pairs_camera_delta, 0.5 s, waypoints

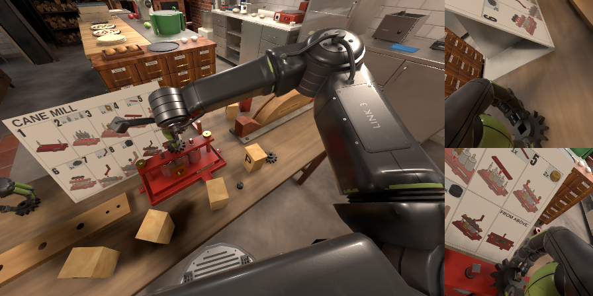R -158 -19 491, -3 65 76, -37 -71 59, 20, tips 14 28 124, 23 63 125, 5 63 125, -10 43 56, -22 42 51. L -659 184 488, -2 66 75, -64 57 -52, 21, tips 16 -28 124, 23 -65 124, 6 -63 125, -10 -43 56, -22 -41 51. Base. Camera 1318, 0 -66 -76

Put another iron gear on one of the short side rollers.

R: position x=+0 y=+10 z=+11 rotation rx=+0.0 ry=-0.1 rz=-0.2 grip=-15 thumb thumb_x=+2 thumb_y=+9 thumb_z=-2 index index_x=+0 index_y=-4 index_z=-1 middle middle_x=+0 middle_y=-6 middle_z=-2 ring ring_x=+0 ring_y=+0 ring_z=+0 little little_x=+1 little_y=-1 little_z=+1 | L: position x=+0 y=+0 z=+0 grip=-15 thumb thumb_x=-1 thumb_y=-13 thumb_z=-3 index index_x=-1 index_y=+2 index_z=+0 middle middle_x=-1 middle_y=+12 middle_z=-5 ring ring_x=+0 ring_y=+0 ring_z=+0 little little_x=+0 little_y=+0 little_z=+0 | base forward=+0 left=+0 turn_left=+0.0
